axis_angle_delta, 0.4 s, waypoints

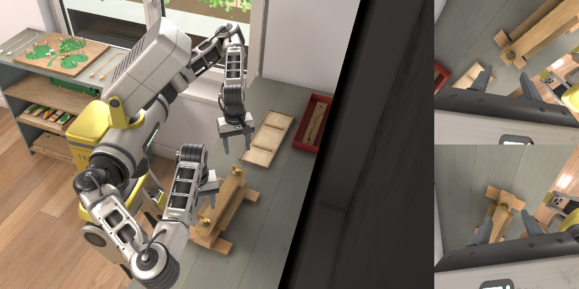R 290 -107 199, 5 2 -100, -89 -45 -5, 60. L 334 153 200, 10 -3 -99, -89 -45 -8, 60. Base. Camera 532 -760 1115, -20 69 -69, 96 28 0

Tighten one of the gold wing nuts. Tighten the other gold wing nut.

right position: -1.2 -1.6 3.1; rotation: 0.46 -0.89 0.00 2.3
left position: -0.5 1.8 3.1; rotation: -0.16 -0.99 0.00 6.1
base: 0.0 0.0 0.0
